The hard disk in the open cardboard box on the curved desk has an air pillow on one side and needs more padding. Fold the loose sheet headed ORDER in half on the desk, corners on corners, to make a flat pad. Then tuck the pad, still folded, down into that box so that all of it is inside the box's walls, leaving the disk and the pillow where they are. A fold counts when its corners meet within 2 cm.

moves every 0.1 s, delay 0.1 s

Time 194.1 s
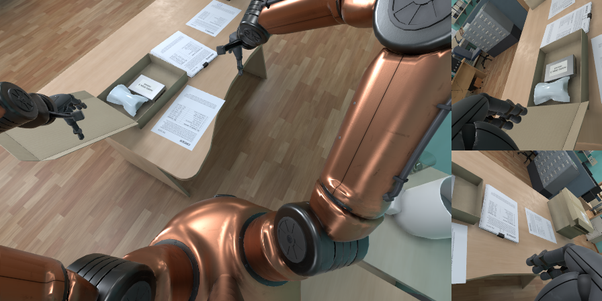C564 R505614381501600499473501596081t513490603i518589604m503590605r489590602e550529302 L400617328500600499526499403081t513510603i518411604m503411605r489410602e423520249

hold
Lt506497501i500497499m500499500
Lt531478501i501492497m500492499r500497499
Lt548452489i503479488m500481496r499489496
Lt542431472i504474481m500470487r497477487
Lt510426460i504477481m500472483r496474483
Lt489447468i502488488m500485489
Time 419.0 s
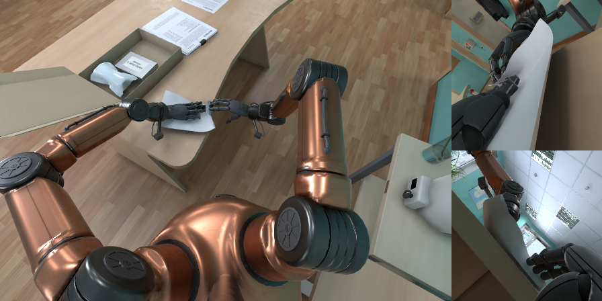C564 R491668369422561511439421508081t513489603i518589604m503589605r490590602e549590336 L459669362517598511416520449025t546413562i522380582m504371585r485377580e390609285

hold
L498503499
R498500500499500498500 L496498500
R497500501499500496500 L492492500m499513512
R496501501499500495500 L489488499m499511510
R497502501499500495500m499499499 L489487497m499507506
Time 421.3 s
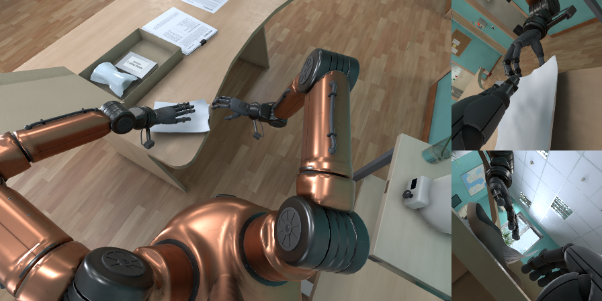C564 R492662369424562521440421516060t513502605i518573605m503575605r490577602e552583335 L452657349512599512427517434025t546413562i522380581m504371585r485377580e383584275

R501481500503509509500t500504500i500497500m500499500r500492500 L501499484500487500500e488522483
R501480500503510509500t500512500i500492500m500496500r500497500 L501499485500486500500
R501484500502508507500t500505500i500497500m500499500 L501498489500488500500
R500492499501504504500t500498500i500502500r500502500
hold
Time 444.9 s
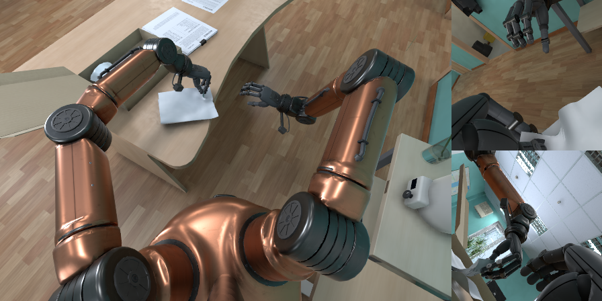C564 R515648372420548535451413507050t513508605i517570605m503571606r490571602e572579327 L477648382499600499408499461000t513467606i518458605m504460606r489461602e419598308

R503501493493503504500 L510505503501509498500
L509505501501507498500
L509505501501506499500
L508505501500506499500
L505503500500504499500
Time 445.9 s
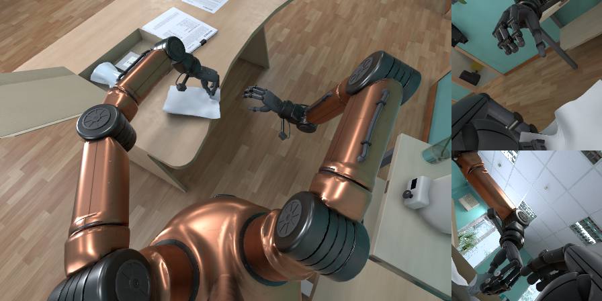C564 R517648369419547534457412518050t513508605i517570605m503571606r490571602e574579326 L483652384503600501402503481000t513467606i518458605m504460606r489461602e430602311

L501499500t500508501i500484503m498479503r497476505
L501499500t500534500i501463502m499461501r498461502
L501499500t500541499i500460500m500460499r501462498
L501499500i499472497r502477496
L501499500m501488497r502488497
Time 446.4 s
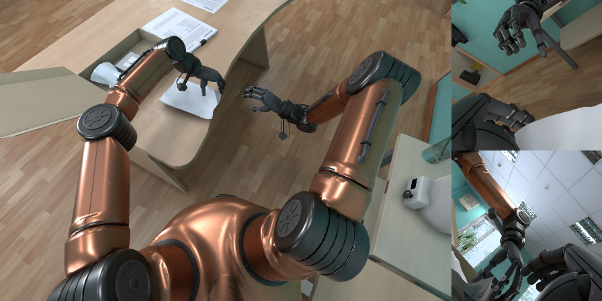C564 R517648369419547534457412518050t513508605i517570605m503571606r490571602e574579326 L484652384503600501402503480053t513492607i519427608m503426608r487426605e430602311

L501499500t500505499
L501499500
L501499500
L501499500
L501499500
L501499500
L501499500i500497499
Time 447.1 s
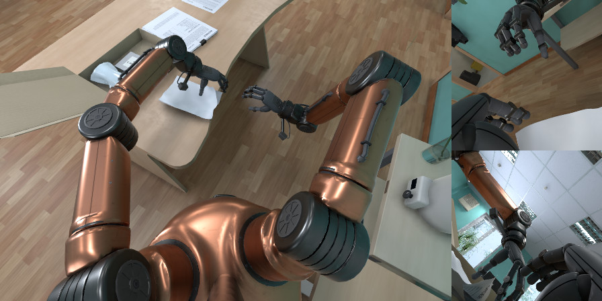C564 R517648369419547534457412518050t513508605i517570605m503571606r490571602e574579326 L485651384503600501402503480079t512507604i518418606m504414605r489414602e431602311

L501498500
L501497500
L502492500500499499500
L502486500500498498500
L502482500501497497500
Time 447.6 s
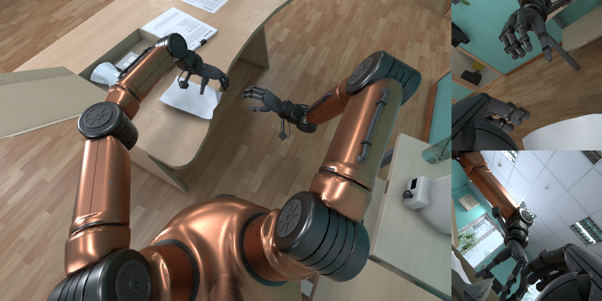C564 R517648369419547534457412518050t513508605i517570605m503571606r490571602e574579326 L486649384504600501402504479079t512507604i518418606m504414605r489414602e431601312

L502480499501496497500
L498479496501493497500
L492479493501489496500e469494489
L483485489502485497500
L477491486502482498500
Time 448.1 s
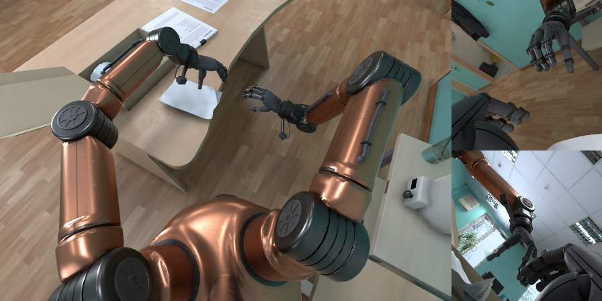C564 R517648369419547534457412518050t513508605i517570605m503571606r490571602e574579326 L484638383510599504407510466079t512507604i518418606m504414605r489414602e422596309

L475495485501481498500
L475497485501482498500
L475497484501481498500e468481475
L475497484500481498500
L475496484500481498500
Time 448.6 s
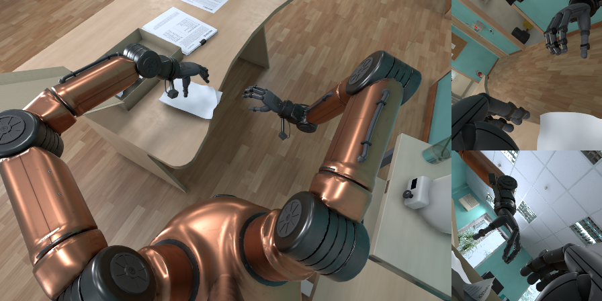C564 R517648369419547534457412518050t513508605i517570605m503571606r490571602e574579326 L470636375510599510425514435079t512507604i518418606m504414605r489414602e401587296

L475496485501481499500
L476497485501482499500e486475478
L479497486501484498500e489482481
L486499492500490498500
hold
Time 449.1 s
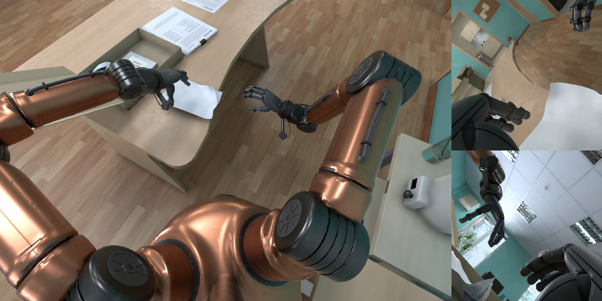C564 R517648369419547534457412518050t513508605i517570605m503571606r490571602e574579326 L458634367508598515450518415079t512507604i518418606m504414605r489414602e392573284

L501499500500499500500
L501499500
hold
R499500499501501500500t500504500i500495500m500495500r500495500 L500501500499501501500
R492501499506504497500 L499507502498507502500
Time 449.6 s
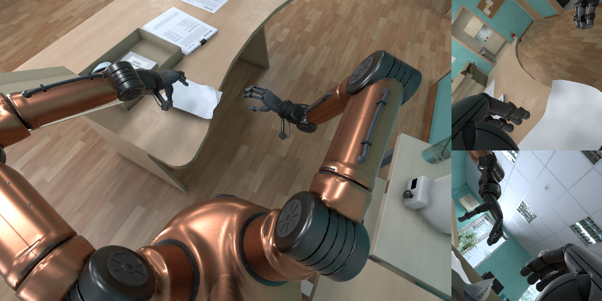C564 R517648369419547534457412518050t513508605i517570605m503571606r490571602e574579326 L457634367508598515451517415079t512507604i518418606m504414605r489414602e392572283

R484502499512507494500t500504500i500495500m500495500r500495500 L499513503497513503500
R480502500514508492500t500504500i500496500m500495500r500495500 L498516504496516504500
R481503500515508492500t500504500 L498517504496518505500
R481504499515508492500t500501500i500499500m500499500r500498500 L500517504496519504500
R480504499515508493500t500508499i500495499m500497499 L500517504496518504500
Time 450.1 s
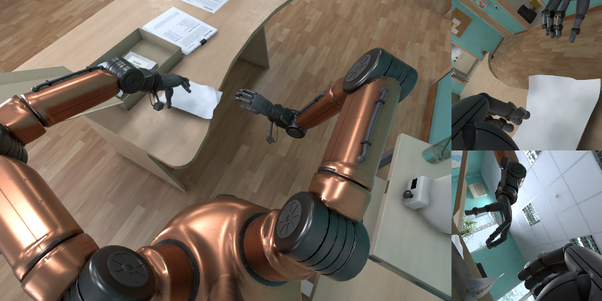C564 R508649369430545555448415504036t513514605i517563605m503563606r490563602e572578326 L457642369505600507429508430079t512507604i518418606m504414605r489414602e393580287

R479504500515508493500t500501500i500499500m500500499 L499518504496518505500
R480504500515508492500t500501500 L499519504496517505500
R480505500515509492500m500501500 L499521503497513503500
R480505500515509493500e494507505 L499522502499508502500e507519507
R480505501515508492500e487514507 L499521501e505516504
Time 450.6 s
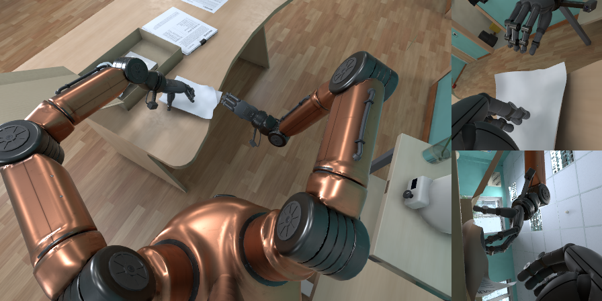C564 R497652370446536576436424490033t513517605i517562605m503563605r490563602e568583329 L456653370499600499412499453079t512507604i518418606m504414605r489414602e398593294

R482505501514507493500 L500516500e501511500
R489502500509505496500 L500512500
L500508499
R500500499 L500504499
R500500500 Li500496499
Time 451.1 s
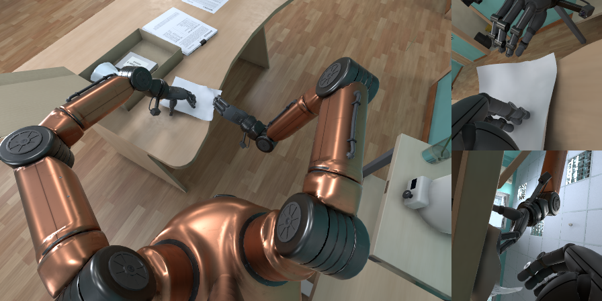C564 R492653371456526586429432484033t513517605i517562605m503563605r490563602e563588332 L456660370499600500411499454079t512507604i517418606m504414605r489414602e399599295

hold
Li500496498
Lm500501501
hold
Li500496498m500502501
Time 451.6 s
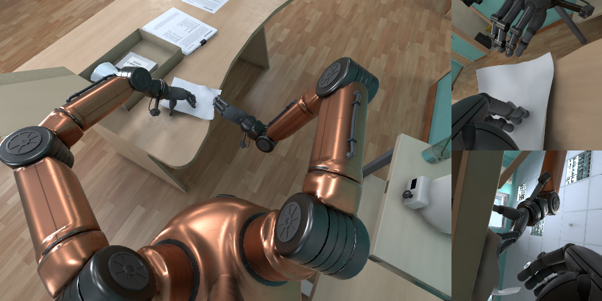C564 R492654371456526586429432484033t513517605i517562605m503563605r490563602e563588332 L456660370499600500411499454080t512507604i517416606m503413605r489414602e399600295

Li500496498
Li500496497
hold
Li501496497m500502500
Li500500501
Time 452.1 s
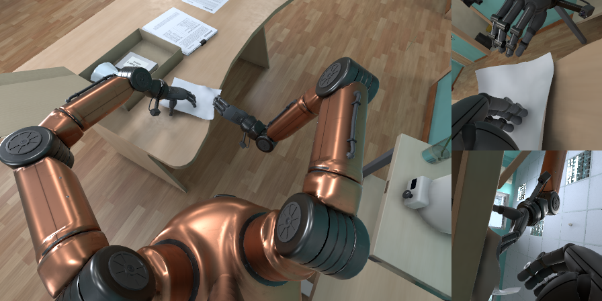C564 R492654371456526586429432484033t513517605i517562605m503563605r490563602e563588332 L456660370499600500411499454081t512507604i517413604m503414605r489414602e399600295

Lm500503501
Li500503502
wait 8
Lm500503500
hold
hold
hold
hold
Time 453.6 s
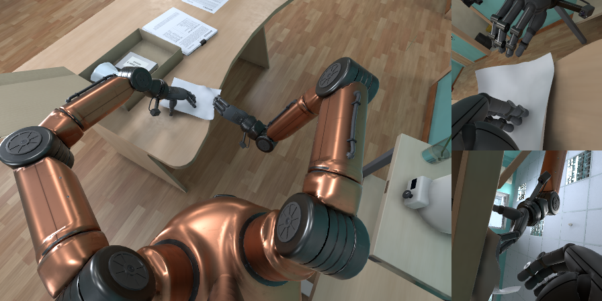C564 R492654371456526586429431484033t513517605i517562605m503563605r490563602e563588332 L456660370499600500411499454080t512507604i518414605m503415605r489414602e399600295

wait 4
Li500501500
hold
hold
hold
Lm500502501
hold
Li499500500
hold
Li500499500
hold
hold
Li500501500
Lm500502501
hold
hold
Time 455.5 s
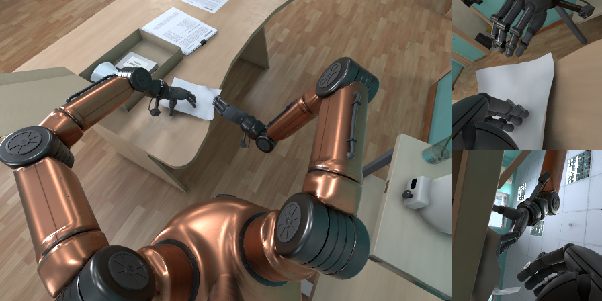C564 R492654371456526586429431484033t513517605i517562605m503563605r490563602e563588332 L456660370499600500411499454080t512507604i517415605m503415605r489414602e399600295

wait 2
R495500503502498494500
R490500507503497488500 Lm500501500
R488500509503496486500
R488500510502496487500
R489500511500498491500
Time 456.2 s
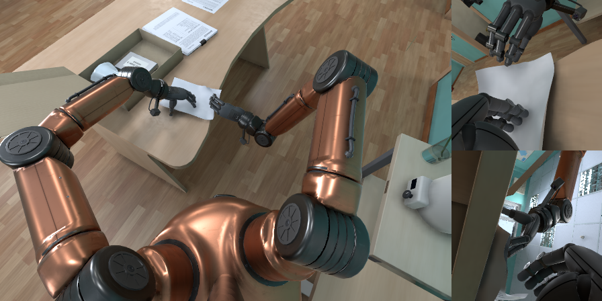C564 R488654373456529585421443479033t513517605i517562605m503563605r490563602e559583333 L456660370499600500411499454080t512507604i517415605m503414605r489414602e399600295

R489499512497500496500
R490499513496500499500
R491500513496500499500
R490500513496500499500
R490499512495501500500
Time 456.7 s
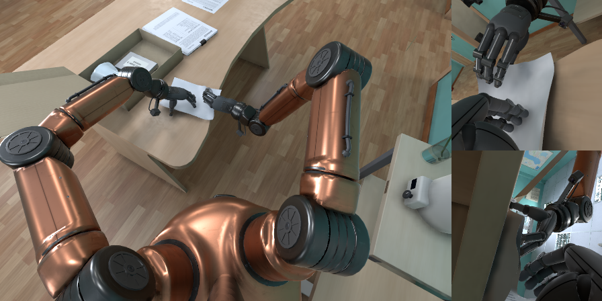C564 R483654379457536583416449479033t513517605i517562605m503563605r490563602e554580334 L456660370499600500411499454080t512507604i517415605m503414605r489414602e399600295

R494498510492505505500
R497497506489508511500
R500496504488510515500
R501496504487512517500
R501497503486512518500
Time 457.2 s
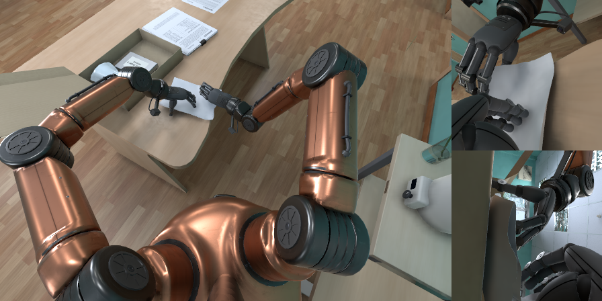C564 R480653385460544580423436497033t513517605i517562605m503563605r490563602e554582334 L456660370499600500411499454080t512507604i517415605m503414605r489414602e399600295

R502497503486512518500
R503497503486512518500
R503497503487512518500
R503498503487513518500
R503499502487513518500
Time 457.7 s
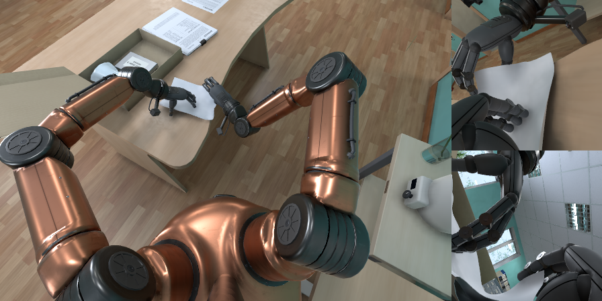C564 R481652386462552576452418532033t513517605i517562605m503563605r490563602e557587334 L456660370499600500411499454080t512507604i517415605m503414605r489414602e399600295

R503499502489513519500
R503499501491513520500
R503500500491513520500
R504500500492514520500
R504501500493514520500
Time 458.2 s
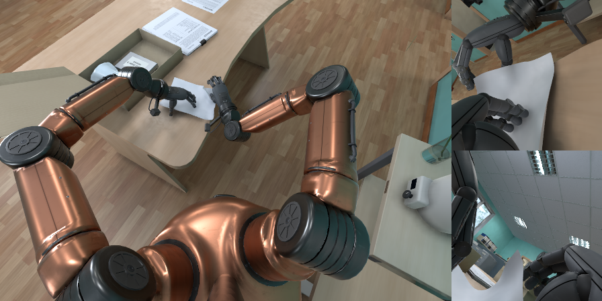C564 R483652387461554574494418557033t513517605i517562605m503563605r490563602e560596334 L456660370499600500411499454080t512507604i517415605m503414605r489414602e399600295

R503501500493513520500
R503502499493512521500
R503502498493512522500e500526496 Lm500501501
R503503498494512522500
R502503498495512522500
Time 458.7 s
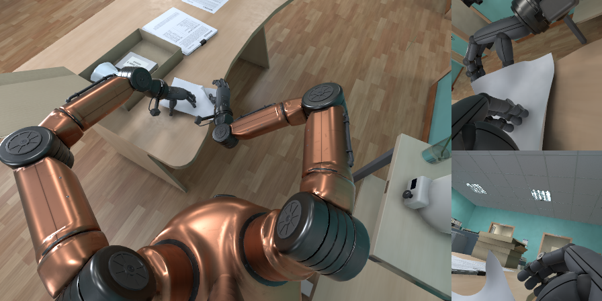C564 R484652387459549577539434564033t513517605i517562605m503563605r490563602e560609332 L456660370499600500411499454080t512507604i517415605m503414605r489414602e399600295

R501504498495512522500
R501504497495511522500
R501504497496510520500e497525492
R501503498497508517500
R500502499498505511500
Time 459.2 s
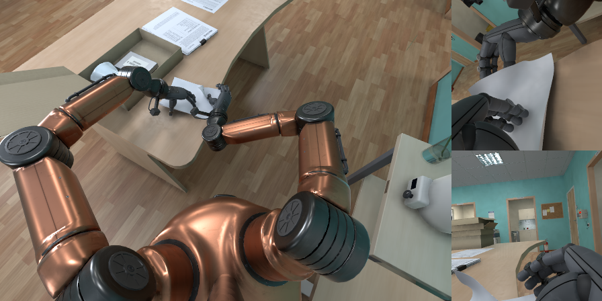C564 R485654386458540581574463556033t513517605i517562605m503563605r490563602e558622329 L456660370499600500411499454080t512507604i517415605m503414606r489414602e399599295

hold
hold
hold
R502500501t500488500i500512500m500511500r500511500
R503500502501500499500t500477500i500523500m500522501r500520500
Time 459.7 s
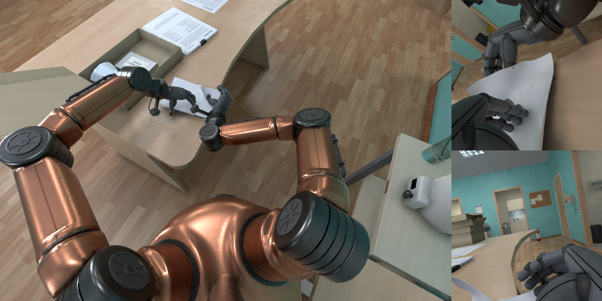C564 R485654385458538582580472554034t513516605i517563605m503563605r490564602e557626328 L456660370499600500411499454080t512507604i517415605m503414606r489414602e399599295

R503500502t500475498i500524498m500524500r500521500
R503500501501499500500i500515498m500517500r500514500 Lm500501500
R503500501501499500500t500491498r500508499
R503500501t499494499r500505499
R503500501501500499500t498495498
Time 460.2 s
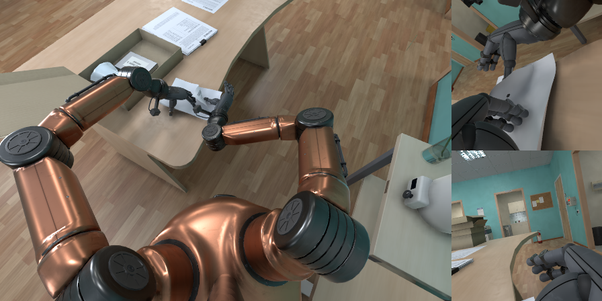C564 R487654386457536583579470554081t514491604i517589604m503590606r490588602e559625328 L456660370499600500411499454080t512507604i517415605m503415605r489414602e399600295

R503500501502500499500
R503501501t499499500
R503501501501499500500t500501501
R503500501501499500500t500502501
R503500501501500500500
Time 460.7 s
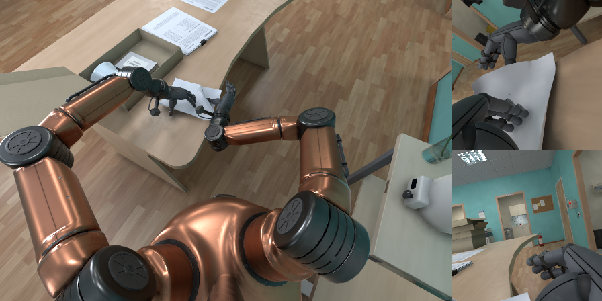C564 R489655387457535583578468554081t513488603i517589604m503590606r490590602e560625327 L456660370499600500411499454080t512507604i517415605m503414605r489414602e399600295

R503500501501500500500
R503500502501500499500
R503500502501500499500
R503500501501500500500
R504500501501500500500
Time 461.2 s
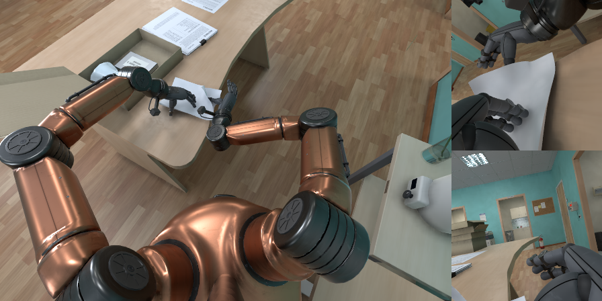C564 R490655388457534584578467553081t513489603i517589604m503590606r490590602e561624327 L456660370499600500411499454080t512507604i517415605m503414605r489414602e399599295

R503500501501499500500
R502500501502499500500
R501501500
R501501499501500499500
R501501499
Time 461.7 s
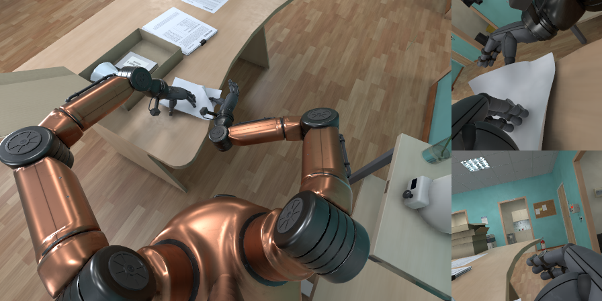C564 R491655388456532584577465553081t513489603i517589604m503590606r490590602e562624327 L456660370499600500411499454080t512507604i517415605m503414605r489414602e399599295

R499502499
R498504499
R499504500
R500504500 L500501500
L501495503499502501500
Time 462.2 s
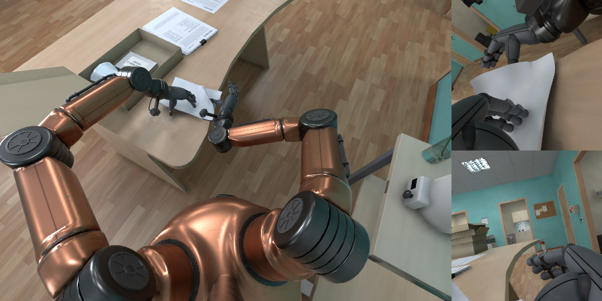C564 R491657388457531585577465553081t514489603i517589604m503590606r490590602e562625327 L456660370499600500411499454080t512507604i517415605m503414605r489414602e399599295

L503489506499503501500
Rt497500500 L508488509500503500500
Rt496500500 L512491510500503499500m500499500
L514495510500502499500
Rt495499500 L515497510501502499500
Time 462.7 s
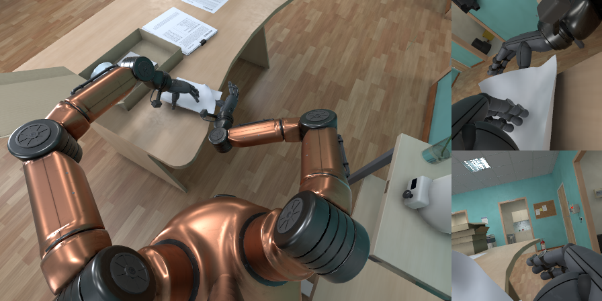C564 R491657388457531584577465553081t515490604i517589604m503590606r490590602e562625327 L460655374499600499409499459080t512507604i517415605m503415605r489414602e403598299

L515497510501502499500
Rt494499499 L515498510501502498500
L515499509
Rt494499499 L514501508501501499500
Rt493499499 L512502506501500499500
